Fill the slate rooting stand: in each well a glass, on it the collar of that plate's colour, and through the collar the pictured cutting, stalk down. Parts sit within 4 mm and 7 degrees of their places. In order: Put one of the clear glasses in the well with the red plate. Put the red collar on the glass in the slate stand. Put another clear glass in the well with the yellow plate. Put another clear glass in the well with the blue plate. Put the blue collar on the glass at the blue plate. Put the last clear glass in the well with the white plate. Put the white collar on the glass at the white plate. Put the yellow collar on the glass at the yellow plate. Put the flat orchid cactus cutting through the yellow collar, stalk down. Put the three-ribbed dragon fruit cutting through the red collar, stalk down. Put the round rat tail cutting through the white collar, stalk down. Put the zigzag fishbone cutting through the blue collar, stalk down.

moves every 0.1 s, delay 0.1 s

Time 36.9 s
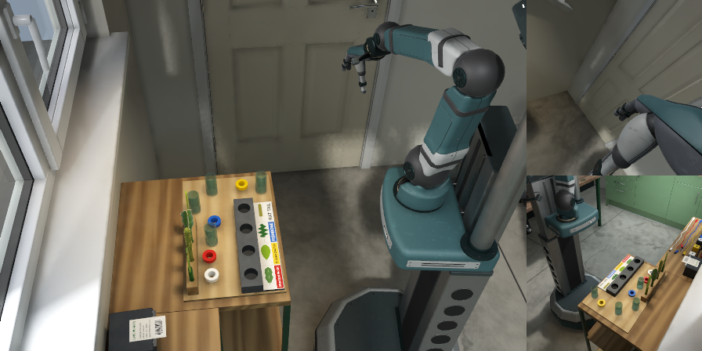C546 R570754591499600500466500594096t515488623i521606624m504606625e613674487

hold
B498500504
B494500513
B489500527
B484499541
B478499553
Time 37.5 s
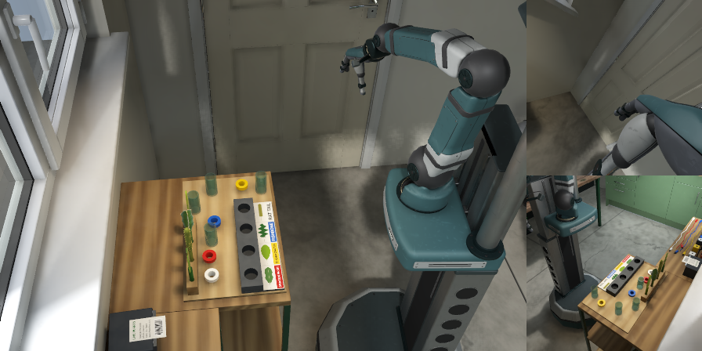C546 R569754589499600500462500593096t515488623i521606624m504606625e616674486

R500500499 B474499560
B471498567
B470498574
R499500500 B468498576
B468498575
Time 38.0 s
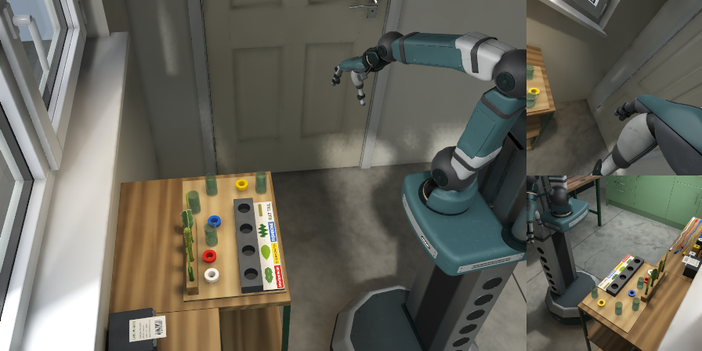C546 R563754573499600500439500579096t515488623i521606624m504606625e634674487

B469498573
B472498567
R499500500 B475498559
B479499550
B484499538
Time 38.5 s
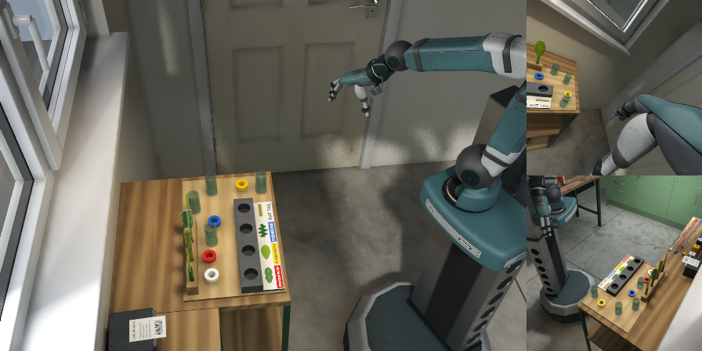C546 R563754558499600499421500562096t515488623i521606624m504606625e653674492

R499500500 B489499526
B495499513
R499500501 B501499508
B509500516
R499501499 B517500533
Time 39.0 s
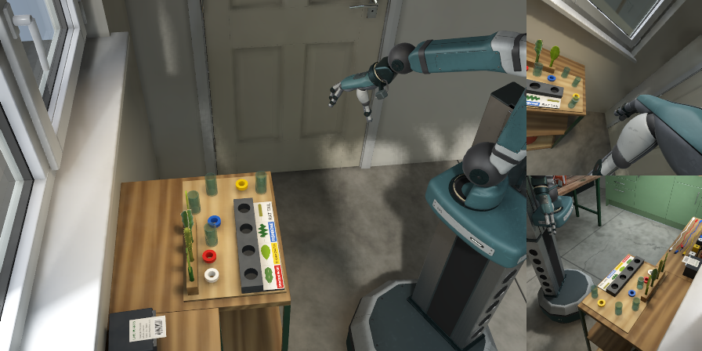C546 R562754553499600499417500556096t515488623i521606624m504606625e659674494

B524500549
R499500498 B529501562
B533502571
B536502574
B536502573
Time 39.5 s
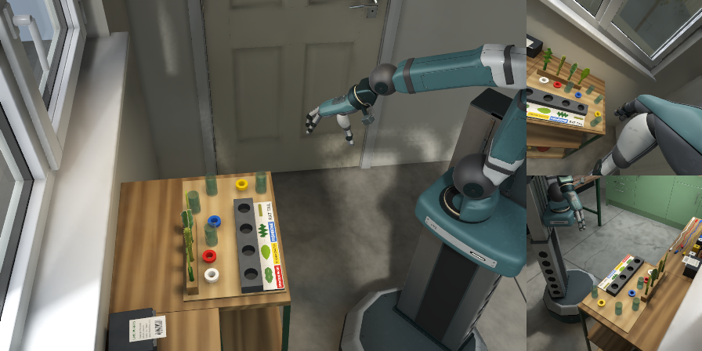C546 R545754523500600499407500538096t515488623i521606624m504606625e652674487

B534502570
B530502563
B525501552
B518501538
B510501521
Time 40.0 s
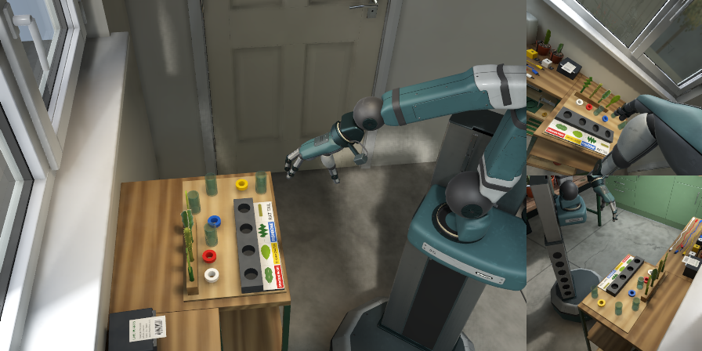C546 R533754487500600499401500516096t515488623i521606624m504606625e645674475

R501500502
hold
hold
hold
hold
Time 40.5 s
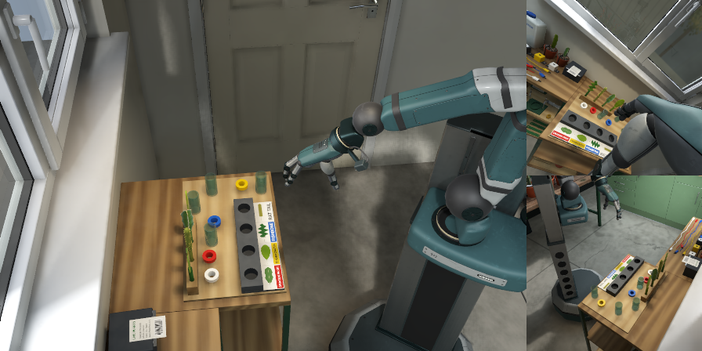C546 R532755484500600499401500514096t515488623i521606624m504606625e644674473

hold
hold
Ri499500500m500495500
Ri497500500m500471496
Ri495500500m501446477
Ri495500500m502446460
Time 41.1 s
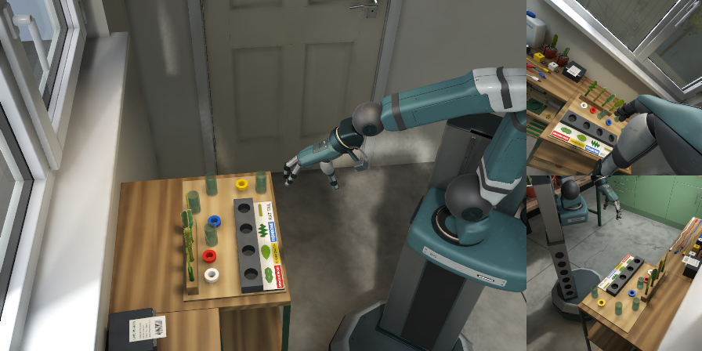C546 R532755484500600499401500514096t515488623i520606624m504598625e644674473

Rm502467455
Rm501488470
Rm500499488
Rm500499496
hold
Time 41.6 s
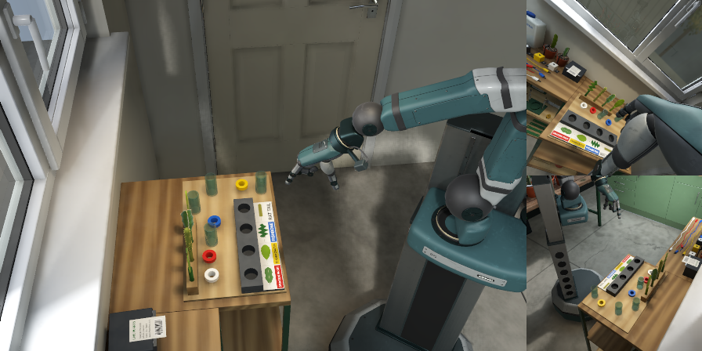C546 R532755484500600499401500514072t515488623i515605624m506544576e644674473

Rt500501501i500498501
R497504499499502501500t500512502i500483502m500500499
R493511497497504502500t500513501
R487519497494507504500t500514501i500487500
R481526497492510506500i500491499
R477529499491512507500i500497500
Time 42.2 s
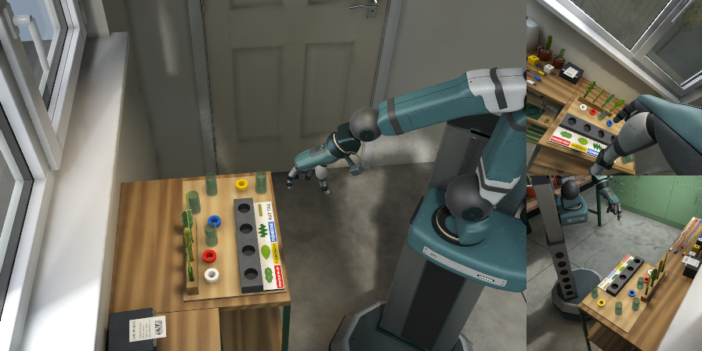C546 R529759483496600495402498520052t515499625i515589626m506544574e640673474

R474529502491512507500t500502498i500495500
R471528506491512506500t500508499i500497500
R469527509490513506500t500503500i500493500m500500499
R467527512490513507500t500517499i501480497m500500497
R466526514491513507500t500504500i500496500m501500500
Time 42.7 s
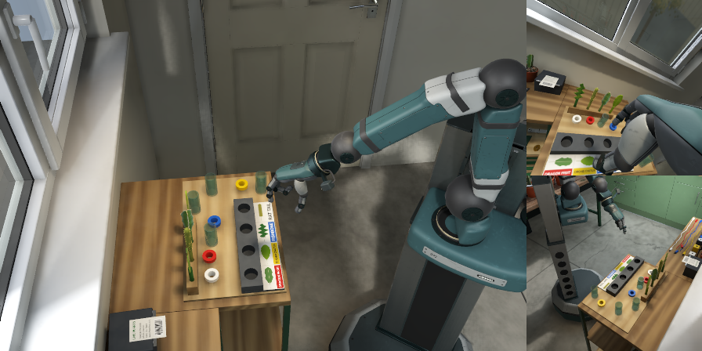C546 R514774484483596480410493543039t515509624i515581625m506544574e620673476

R465526514491512507500t501518498i501488498m500500498
R464526514491512507500t500496500i499511501m500500502
R465527516490512507500
R466527517490512508500
R469527518490512508500
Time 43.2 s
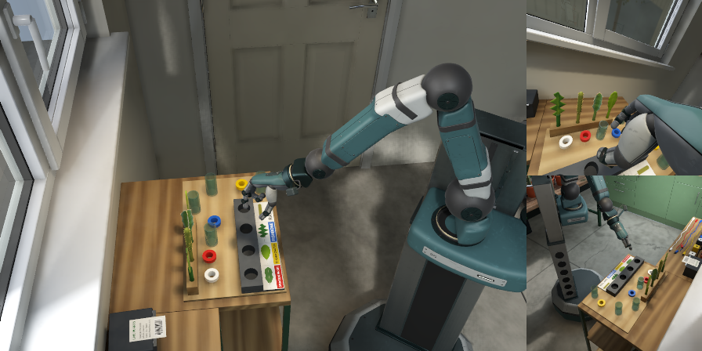C546 R494788491466589469423492563029t516517624i515577625m506544574e594680481

R472528519490512507500
R474528521491511507500
R477528523491511508500
R480528522491511508500
R482527520492510506500
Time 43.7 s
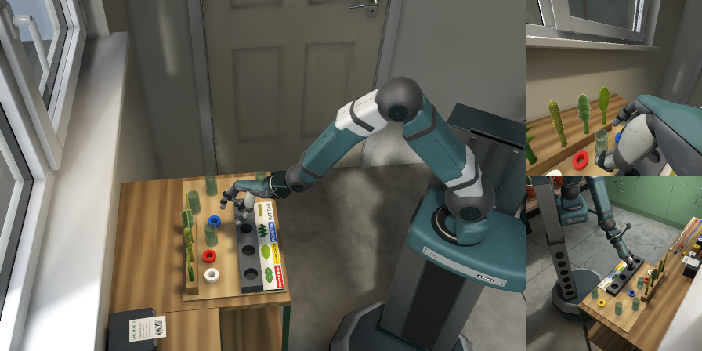C546 R478803500447577463439496579035t515513624i515581625m506544574e574693487

R485524514494506505500
R488520505497503503500
R492513500
hold
hold
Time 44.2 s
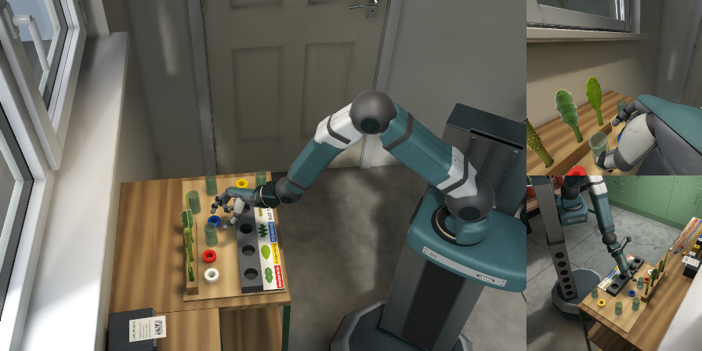C546 R470814505439569461447500585035t515513624i515581625m506544574e563704491

hold
hold
R496506498500499500500t500502500i500499500
R492512495t500510499i501491499m500500499
R490516494500499500500t500503500i500496500m500500499
